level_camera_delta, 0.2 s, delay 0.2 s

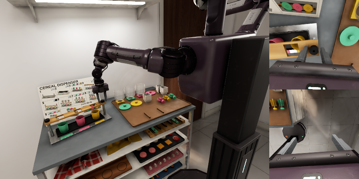R 620 144 1123, 0 100 0, 86 0 52, 110. L -273 418 905, 0 100 -1, 89 0 45, 39. Base. Camera 1355, -3 36 93, 100 8 0

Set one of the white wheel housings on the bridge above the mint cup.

R500500500 L500494499500500500500
